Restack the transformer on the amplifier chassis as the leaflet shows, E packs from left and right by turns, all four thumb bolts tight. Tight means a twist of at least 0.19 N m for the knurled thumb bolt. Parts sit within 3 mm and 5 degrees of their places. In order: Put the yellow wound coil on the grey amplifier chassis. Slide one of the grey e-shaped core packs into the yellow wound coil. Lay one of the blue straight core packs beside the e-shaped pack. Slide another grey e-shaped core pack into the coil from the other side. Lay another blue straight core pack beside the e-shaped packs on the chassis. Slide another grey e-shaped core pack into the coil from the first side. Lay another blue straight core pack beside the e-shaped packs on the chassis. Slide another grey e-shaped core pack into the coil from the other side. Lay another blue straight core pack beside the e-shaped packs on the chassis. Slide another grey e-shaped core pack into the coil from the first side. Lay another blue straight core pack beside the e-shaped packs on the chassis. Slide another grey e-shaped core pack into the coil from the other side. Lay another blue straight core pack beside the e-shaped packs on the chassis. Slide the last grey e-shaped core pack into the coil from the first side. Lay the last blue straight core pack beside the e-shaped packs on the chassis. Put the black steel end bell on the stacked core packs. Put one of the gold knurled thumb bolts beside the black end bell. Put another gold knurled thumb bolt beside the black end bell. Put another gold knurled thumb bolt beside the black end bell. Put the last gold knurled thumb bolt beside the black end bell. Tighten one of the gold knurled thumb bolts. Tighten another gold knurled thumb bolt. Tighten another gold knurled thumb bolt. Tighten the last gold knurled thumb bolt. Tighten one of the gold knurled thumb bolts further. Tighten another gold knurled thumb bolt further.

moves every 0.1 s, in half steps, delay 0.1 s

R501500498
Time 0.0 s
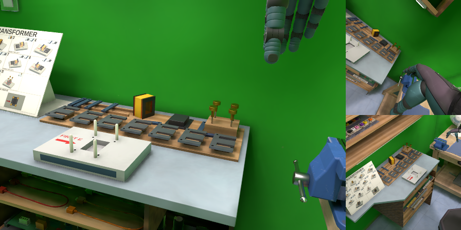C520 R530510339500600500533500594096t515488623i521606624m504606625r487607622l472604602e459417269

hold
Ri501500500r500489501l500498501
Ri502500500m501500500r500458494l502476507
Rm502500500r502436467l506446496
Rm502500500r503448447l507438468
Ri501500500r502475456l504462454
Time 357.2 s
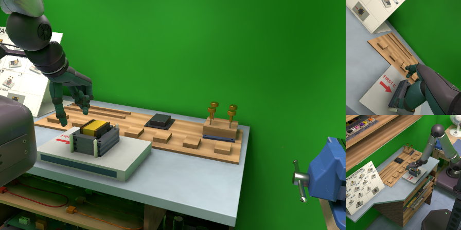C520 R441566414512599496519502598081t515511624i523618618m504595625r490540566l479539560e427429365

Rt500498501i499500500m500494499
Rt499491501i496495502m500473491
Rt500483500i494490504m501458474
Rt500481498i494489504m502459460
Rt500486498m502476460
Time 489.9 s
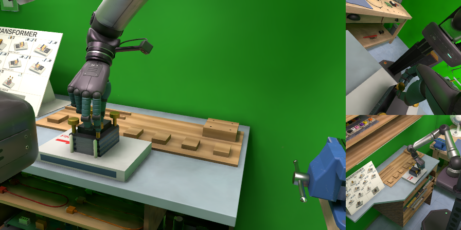C520 R460563399496600504481503402017t516530624i524562625m506560625r490543556l478542550e503470358

R501500498502532501500
hold
hold
hold
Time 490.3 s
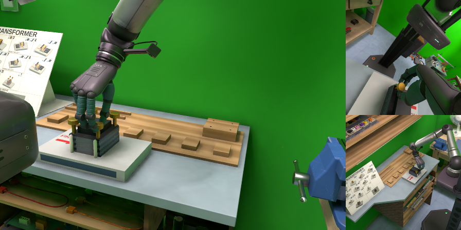C520 R460563399497600505453503412017t514530624i524562625m506561625r490543556l478542550e505470353

R501500498497472497500t502512497i499495498m500497499
R503502497492440493500t500501500i500499500m500499500
R501502498492404491500t500498500i500502500m500502500
R502502501498382493500t500497499i500505500m500505500e458496562
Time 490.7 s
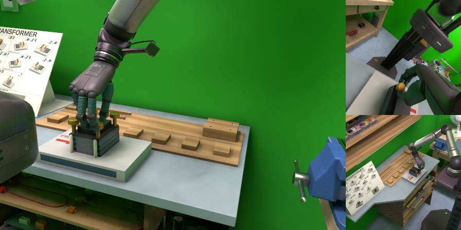C520 R460563399498600502466501406018t514528624i524562625m506561625r490543556l478542550e503470357

R500502500501368498500t500496499i500507500m500509500r500499502l500499501
R500500500501364498500t500497500i500505501r500497504l501498505
R500498500501362498500r500499505l500498504
R500498500501362498500m500501500r500499503l501498504e478470508
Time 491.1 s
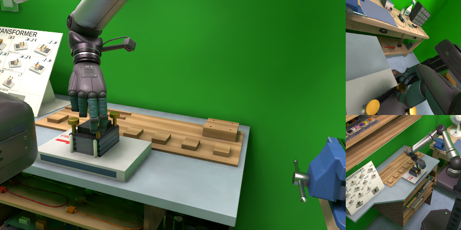C520 R460564398500600500540500408029t514524624i524569625m506568625r490542558l478541552e496468366

R498500499500364500500t501501500r500501504l501499504
R499498497500364500500
R499498497501366498500r500501503l500501503e508458458
R499498496501364498500r500500502l500500502
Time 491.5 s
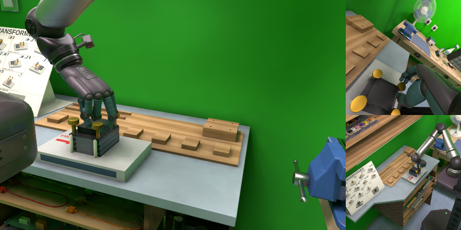C520 R460564399500600500595500470031t515524624i524569626m506570625r490542563l479539557e493462365

R501498496501366498500
R501498496500366500500r500499501e529454394
R501498496500366500500
R499500496502364501500r500499501e526460359
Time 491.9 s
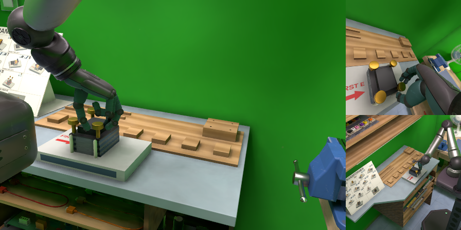C520 R461564399500600500586500551030t515524624i524569626m506570625r490541565l479539559e496454352

R501500496502364501500e513460361
R501498496502364501500
R503498497502364501500
R505498497502364501500
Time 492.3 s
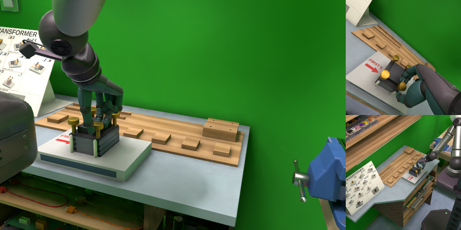C520 R460564399500600500519500598030t515524624i524569626m506570625r490541566l479539559e499446330

R504498499500364500500
R506498500500366500500e494500532
R506498500500366500500
R504498499499366502500
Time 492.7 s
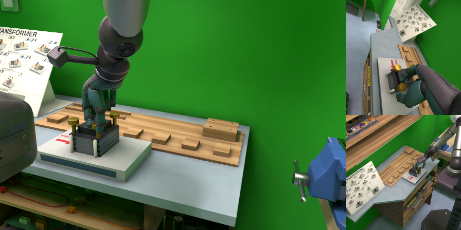C520 R460564398501600501439500580030t515524624i524569626m506570625r490541566l479539559e496442327

R504498501497364501500
R504500501498364499500
R503498503498366499500
R501498504498366499500
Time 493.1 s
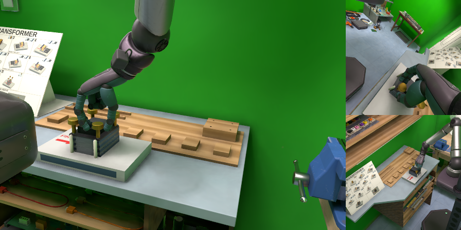C520 R461564398500600501400500508030t515524624i524569626m506570625r490541566l479539559e498448339

R499498504498366499500
R499498504499366497500
R497498503499366497500
R497498503499368497500
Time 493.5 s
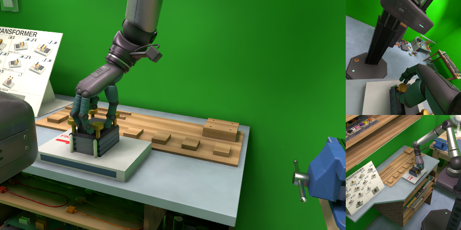C520 R461564398500600501428501431030t515524624i524569626m506570625r490541566l479539559e495455355

R497498501498378499500
R498498499498398499500
R498498499499434497500
hold
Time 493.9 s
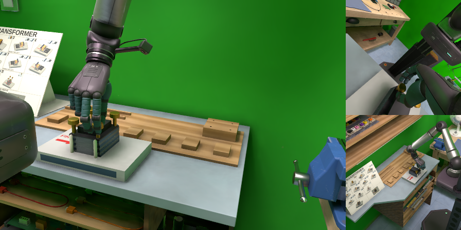C520 R461564399499600501495501400030t515524624i524569626m506570625r490541566l479539559e488456366

hold
R501500498500500500500
hold
R499498497500504500500t500505500i500493500m500495500
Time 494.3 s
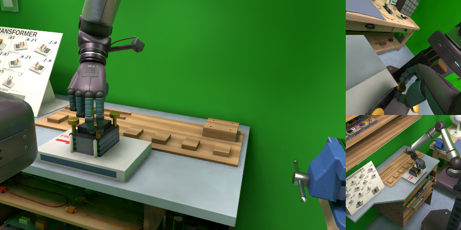C520 R461564399500600500509500400030t515524624i524569626m506570625r490541566l479539559e487455368

R498498499500528500500t500511500i500488500m500489500
R500498500500558500500t500511500i500491500m500489500
R503500499502594501500t500498500i499494500m500495500
R503500499502618501500t501505499i499495499m500498499
